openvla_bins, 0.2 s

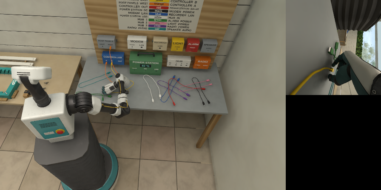R -332 -40 1699, -62 -1 78, -63 60 -49, 15, tips 13 25 124, 15 67 125, 6 44 74, -10 40 66, -21 39 60. Base. Camera 2168, 1 -60 -80

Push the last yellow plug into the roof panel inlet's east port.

128 128 128 128 128 128 28 128 132 128 128 125 129 128 128 128 128 128 128 128 128 128 128 128 128
